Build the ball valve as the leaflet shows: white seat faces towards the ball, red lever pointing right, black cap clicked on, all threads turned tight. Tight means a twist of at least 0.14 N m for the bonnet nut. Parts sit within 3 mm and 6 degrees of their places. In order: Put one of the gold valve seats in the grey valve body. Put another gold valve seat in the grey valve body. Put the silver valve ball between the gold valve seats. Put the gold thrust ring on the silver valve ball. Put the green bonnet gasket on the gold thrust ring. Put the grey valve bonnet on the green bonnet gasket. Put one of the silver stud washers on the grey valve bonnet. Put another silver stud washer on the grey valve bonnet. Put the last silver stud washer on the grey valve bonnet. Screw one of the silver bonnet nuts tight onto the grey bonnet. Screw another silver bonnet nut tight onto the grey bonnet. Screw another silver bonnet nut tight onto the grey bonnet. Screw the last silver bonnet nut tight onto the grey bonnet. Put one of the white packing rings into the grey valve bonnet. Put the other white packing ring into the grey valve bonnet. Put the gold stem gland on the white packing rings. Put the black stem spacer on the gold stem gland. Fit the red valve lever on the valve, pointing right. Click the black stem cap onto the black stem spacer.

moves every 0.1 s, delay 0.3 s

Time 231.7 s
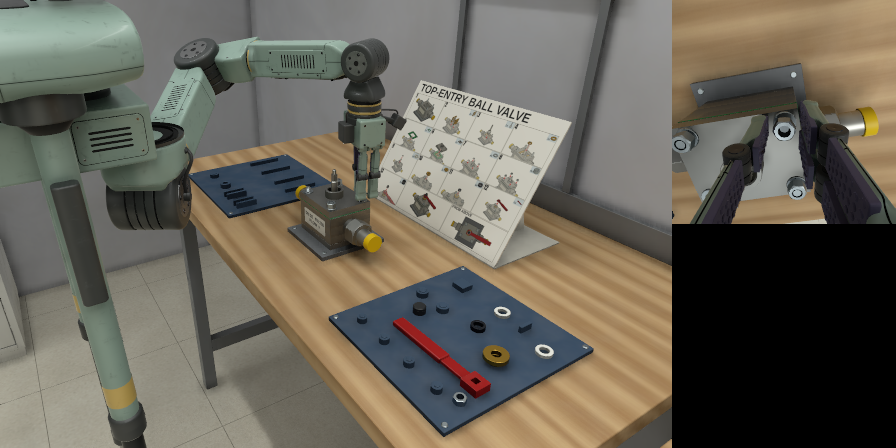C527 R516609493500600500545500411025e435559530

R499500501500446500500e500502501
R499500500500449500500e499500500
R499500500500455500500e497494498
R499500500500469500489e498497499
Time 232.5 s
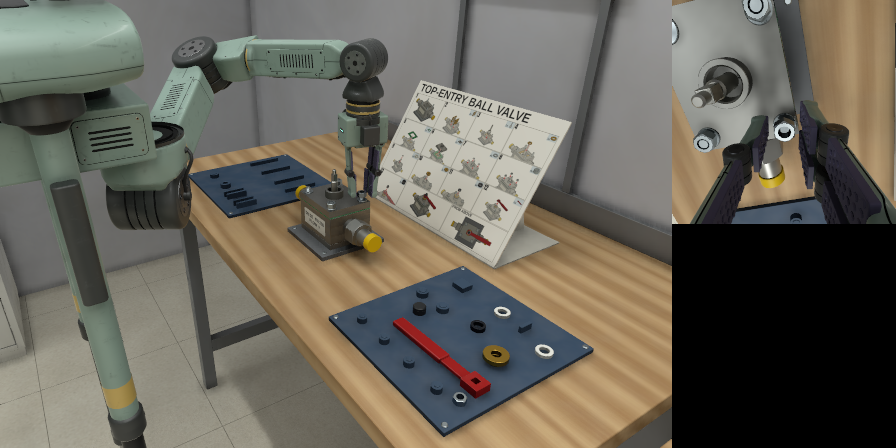C527 R516609493500600500593500537025e434558530

hold
R500500499500513500500
R501500500500536500500
R501500500499552500500e508526509
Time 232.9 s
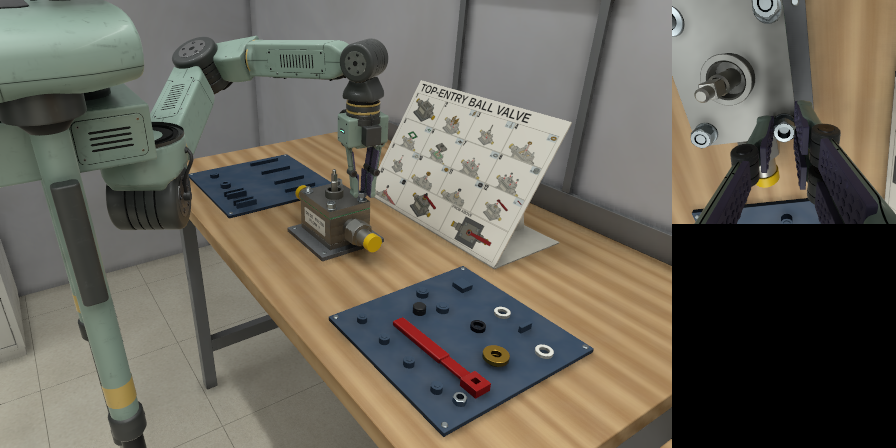C527 R516609493500600500592500540016e434558530

R501500499500557500500
R501500499500559500500e505511503
R501500499500559500500e503505501
R500500499500559500500e500500500
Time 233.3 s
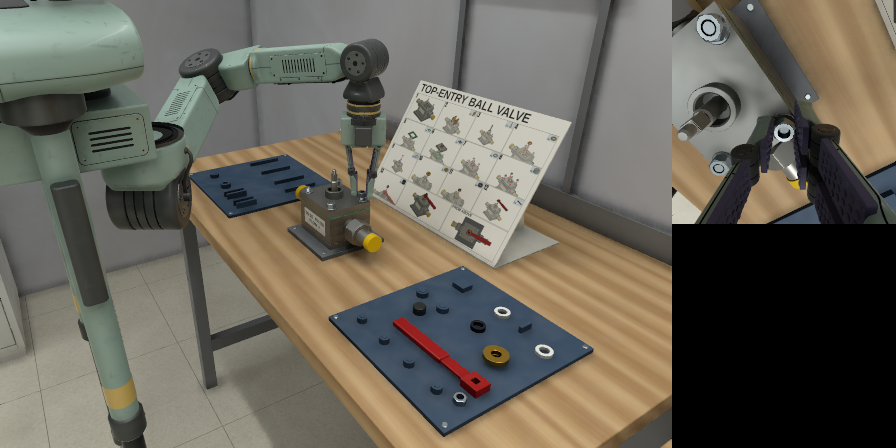C527 R516610493500600500599500485016e436564532

R500500499499557500500e501501500
R500500499500558501500e500499500
R500500499500559500500e502504501
R500500499500557500500e500500500
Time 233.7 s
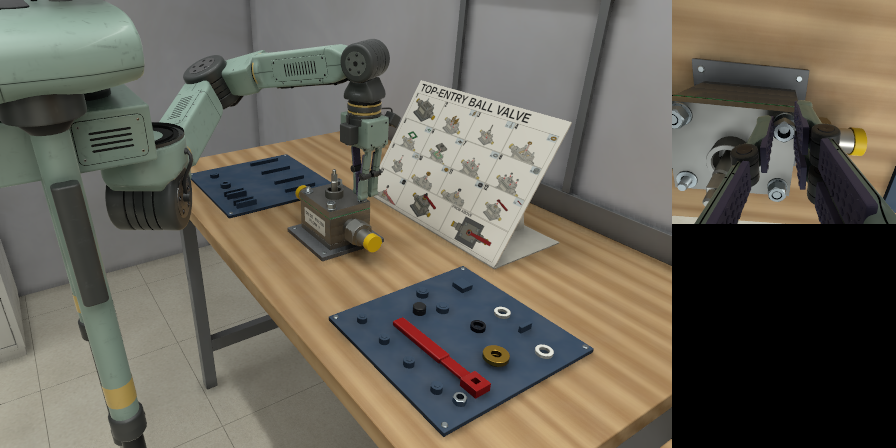C527 R517610493500600500552500414016e438567533

R499500499500559500500e500498499
R499500499500557500500e500498499
R499500499500558501500e499501501
R499500500500557501500e501501500
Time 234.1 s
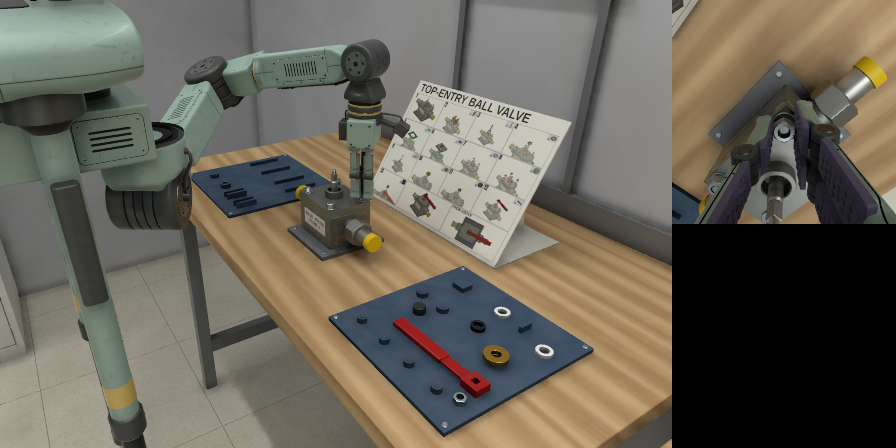C527 R517610492500600500467500405016e438567533

R499500500500557500500e499497499
R499500500500558500500e499500500
R499500500500559500500e499500500
R499500501500557500500e500503501
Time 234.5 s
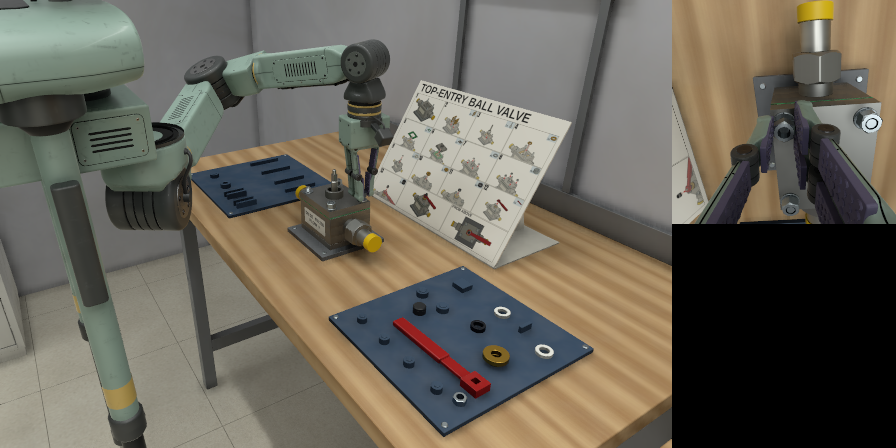C527 R516610492500600500407500464016e438567533

R499500501500557500500e499499500
R499500501500557500500e501501500
R500500501501557500500e499499500
R500500501501558500500e501503501
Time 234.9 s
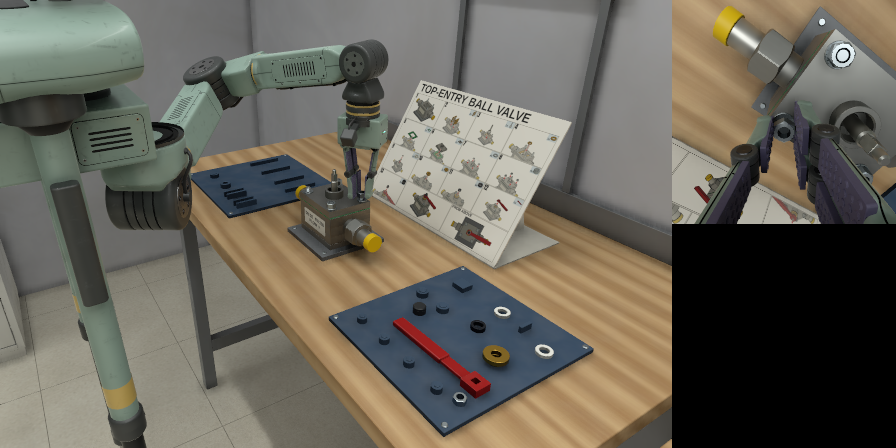C527 R516610492500600500413500549016e438568533

R500500501500559500500e502507502
R500500501500545500500e499500500
R500500500500522500500
hold
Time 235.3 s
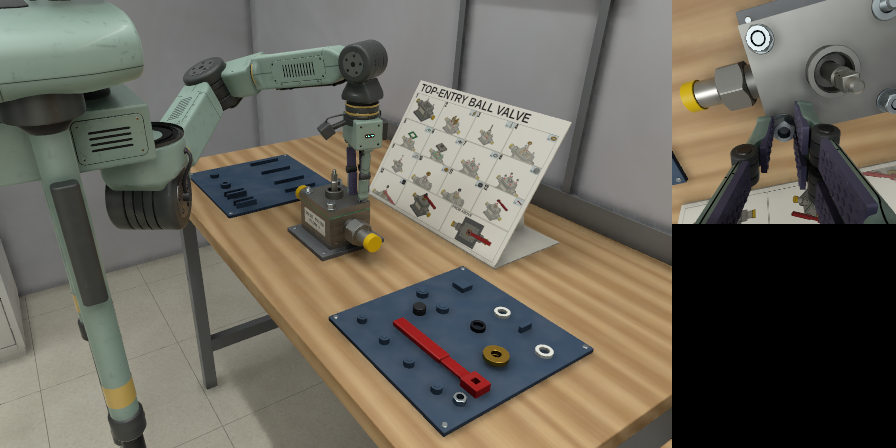C527 R515610492500600500481500598016e437568533

hold
R500500500500500500509
hold
hold
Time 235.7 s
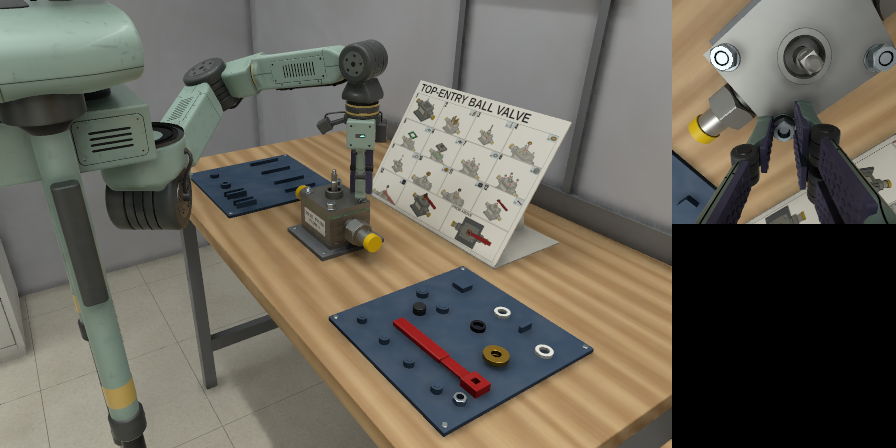C527 R515610492500600500511500599016e437568533

hold
R500500500500496500500
R500500499500477500500e495488497
R500500499500456500500
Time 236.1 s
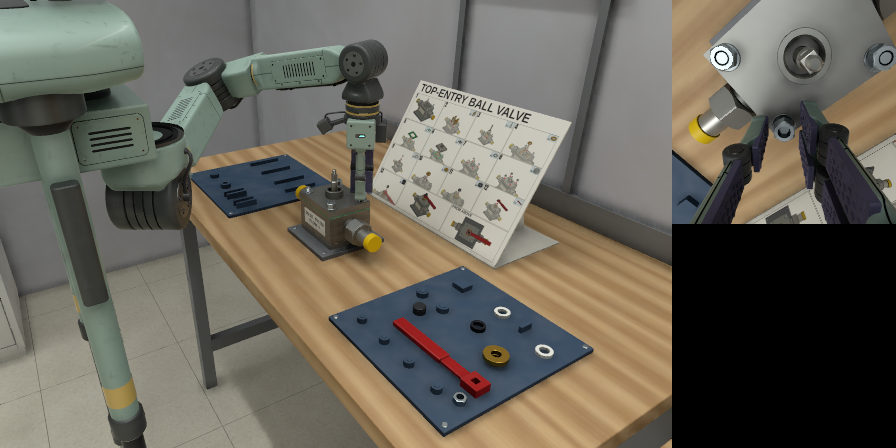C527 R515610492500600500512500599026e437568533

R501499499500448500500
R501500499500445500500
R501500500500446500500e497490496
R500500500500445500500e500502501
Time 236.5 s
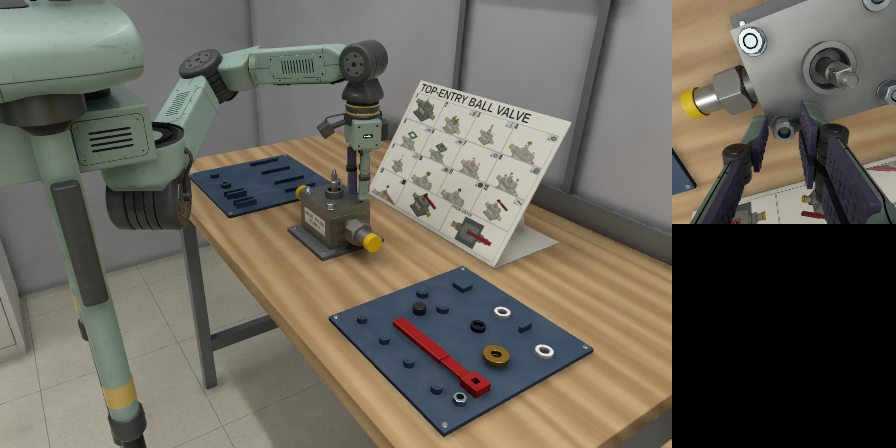C527 R515610492500600500468500595025e436564532

R501500500500445499500e500502501
R501500500500446500500e501502501
R501500500500446500500e500498499
R501500500500446500500e501500500
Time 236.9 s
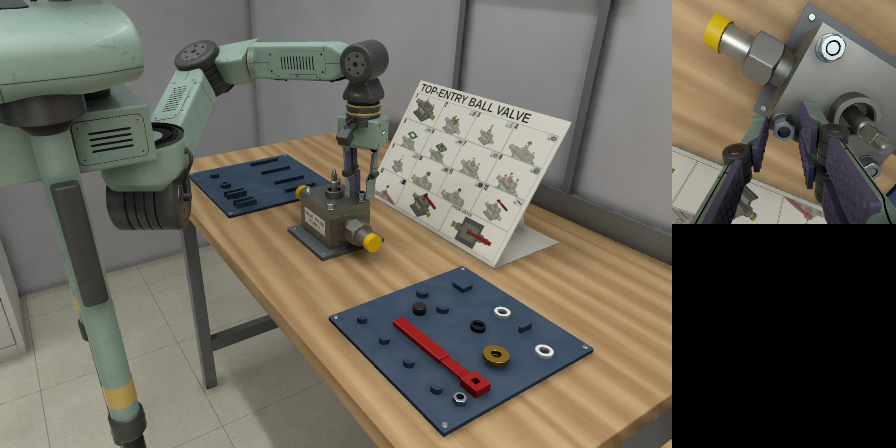C527 R516610492500600500409500541025e435559530

R500500500500444500500e500500500
R501500500500445500500e501502501
R501500501500445500500e500498499
R501500501500445500500e499499500
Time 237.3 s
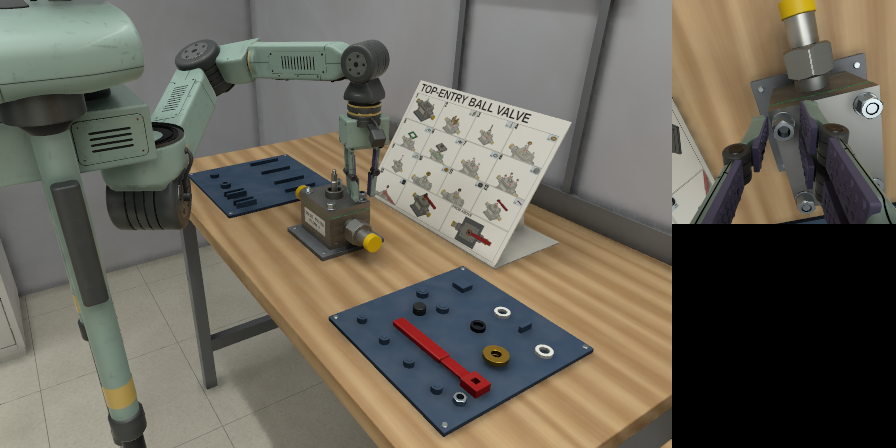C527 R516610492500600500408500462025e435559530

R500500501500445500500e500502501
R500500501500446500500e499500500
R500500501500446500500e499499500
R500499501500445500500e499498499
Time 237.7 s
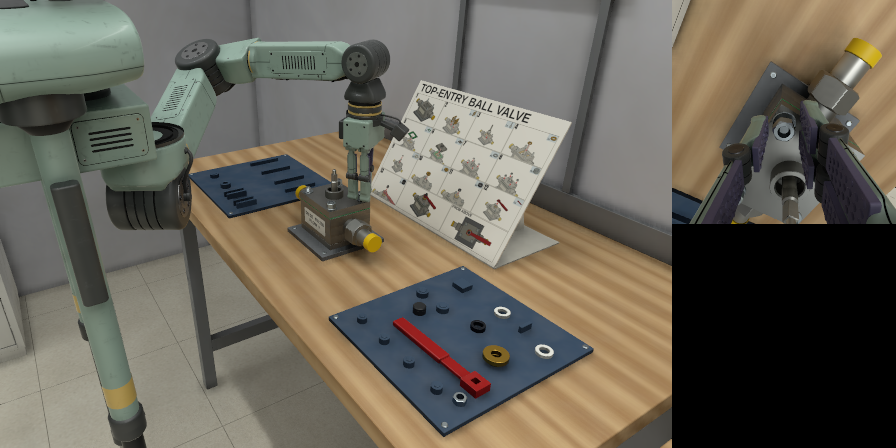C527 R516610492500600500466500406025e435559530

R500500500500446500500e500503501
R499500501500445500500e499498499
R499500501500444500500e499500500
R499500500501446500500e499500500
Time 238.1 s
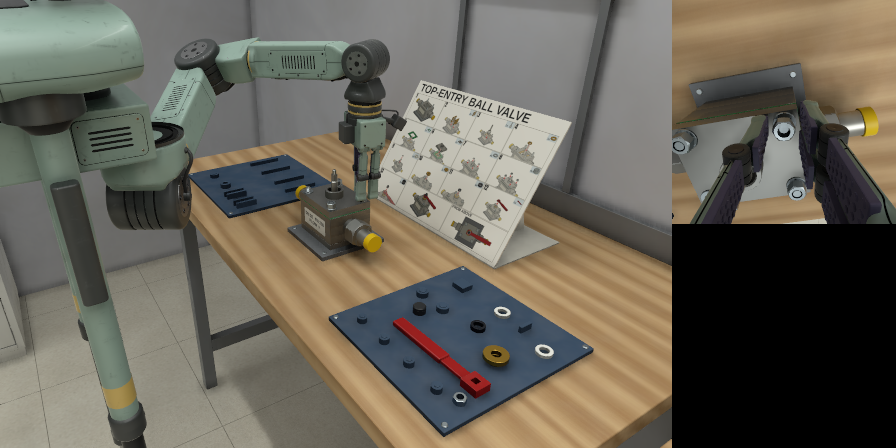C527 R516610493500600500545500411025e435559530

R499500500500446500500e500502501
R499500500500447500500e500503502
R499500500500452500500e500503501
R500500499500460500489
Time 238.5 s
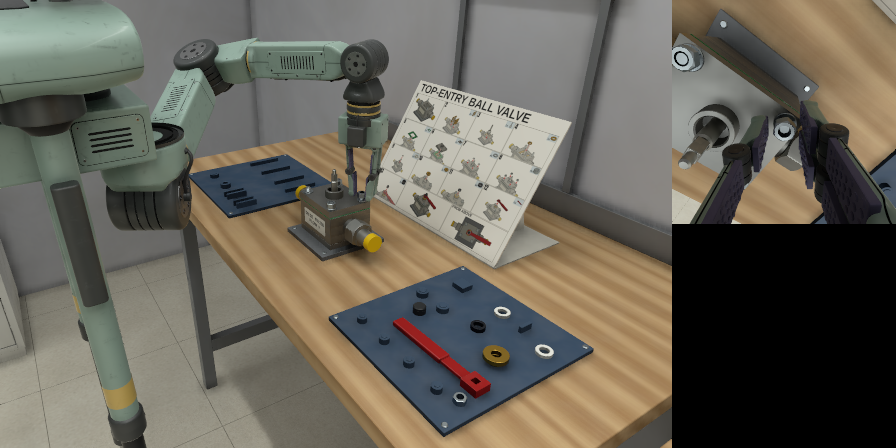C527 R516610493500600500596500473025e434559530

R500500500500476500500
hold
hold
R500500500500504500500
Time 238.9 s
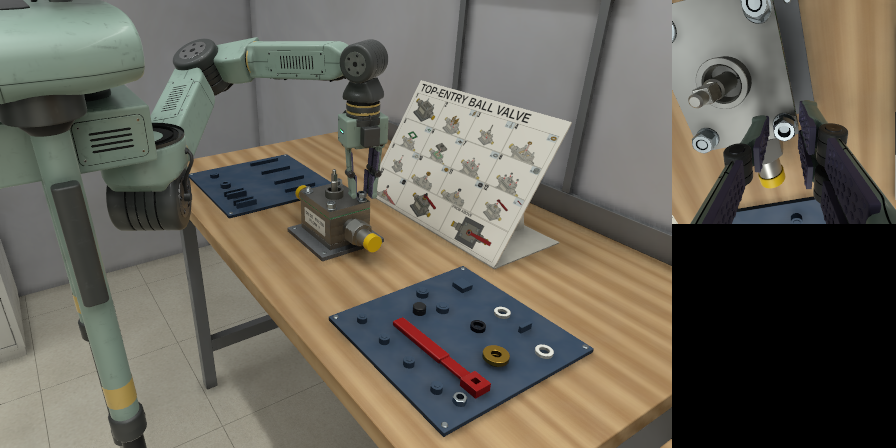C527 R516610493500600500593500537022e434559530

R500500500500524500500
R501500500500546500500e508522508
R501500500500556500500
R501500500500558500500
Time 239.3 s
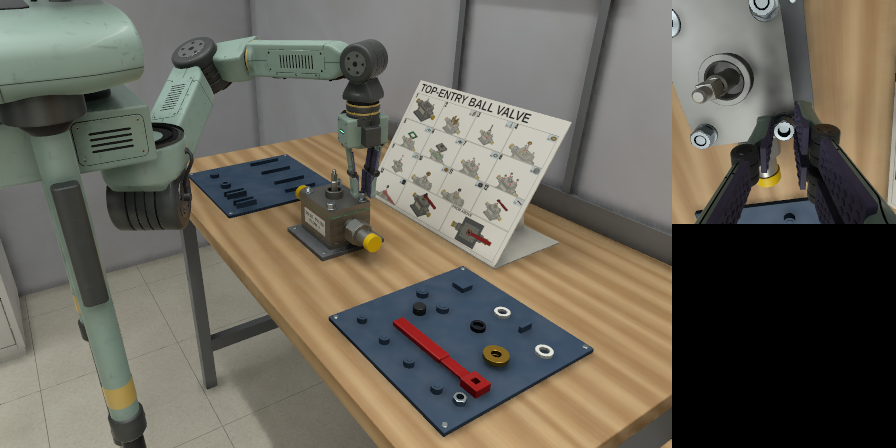C527 R516610493500600500594500534016e434558530

R501500500500559500500e504509503
R501500500500558500500e502503501
R501500500500557500500e500499500
R501500499500558500500e501501500
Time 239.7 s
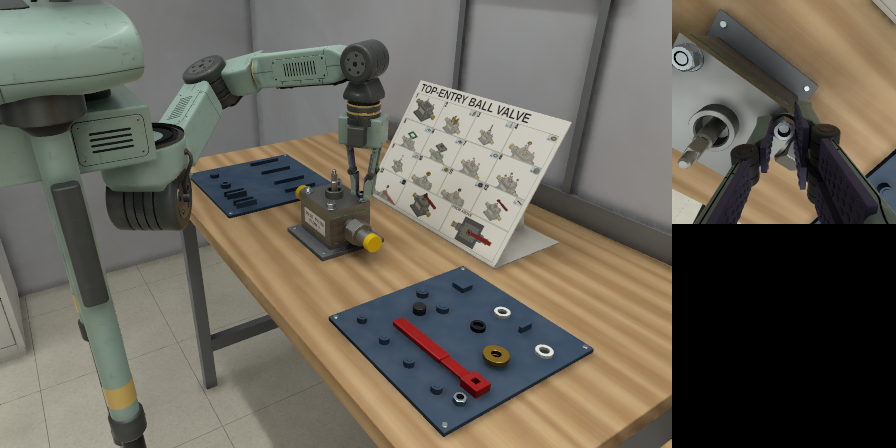C527 R516610493500600500588500453016e437567533

R501500499500557500500e501500500
R501500499500557500500e499496499
R500500499500558500500e499499500
R500500499500559500500e500500500
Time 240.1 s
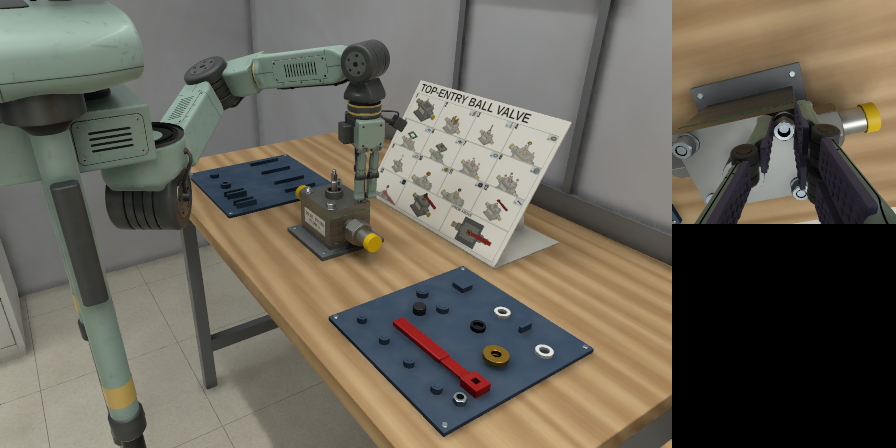C527 R516610492500600500521500402016e438568533

R500500499500557500500e501501500
R500500499500558500500e500500500
R500500499500558500500e500502501
R499500499500558500500e498497499
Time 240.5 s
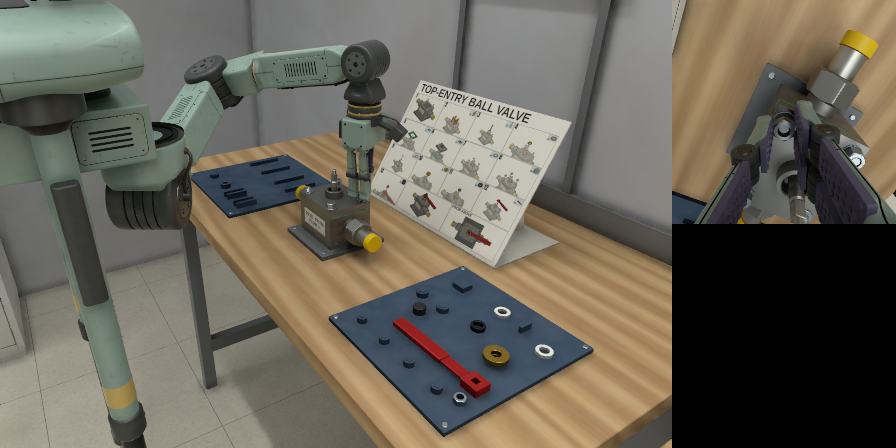C527 R516610492500600500439500421016e438567533

R499500499500558500500e501502500
R499500499500559500500e499500500
R499500500500559500500e500501500
R499500500500559500500e499498499
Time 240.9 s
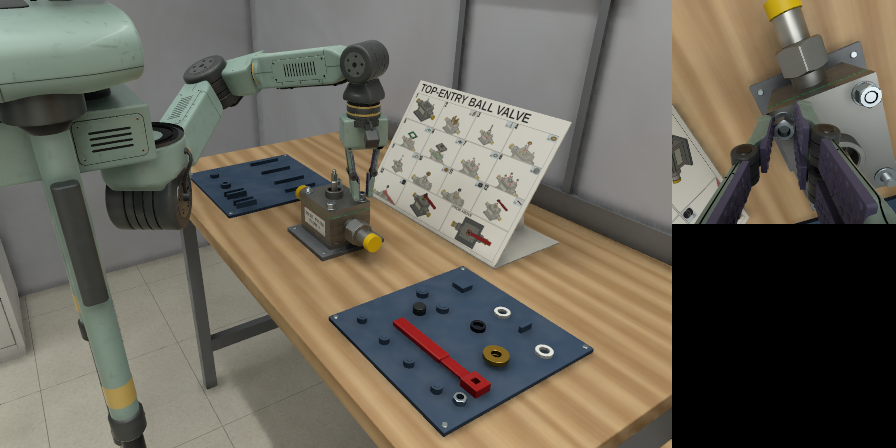C527 R516610492500600500400500495016e438567533

R499500500500558501500e500502501
R499500500500558501500e500499500
R499500500500558500500
R499500500500554500500e506515503
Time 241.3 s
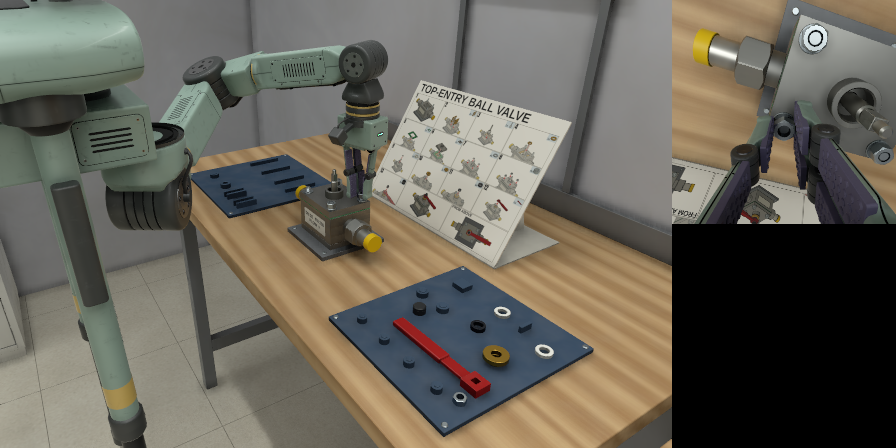C527 R516610492500600500433500574016e437568533

R500500500500534500500
hold
hold
hold
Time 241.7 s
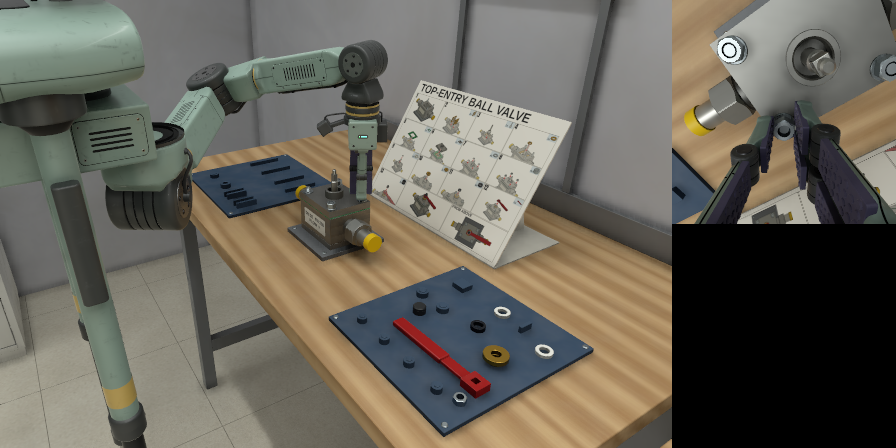C527 R516610492500600500507500600016e438571534

R500500500500500501509
hold
R500500500500500500500
hold
R500500500500488500500
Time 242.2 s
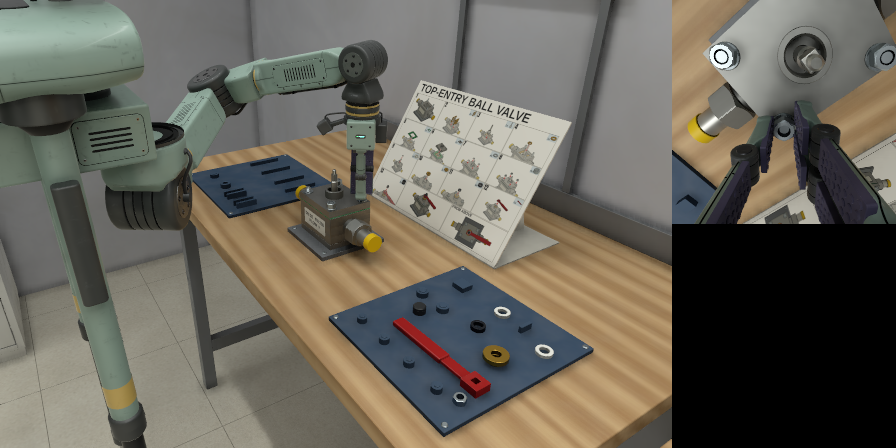C527 R516610492500600500511500599017e439572534

R500500499500466500500
R500500499500450500500
R500500499500446500500e491476494
R500500500500445500500
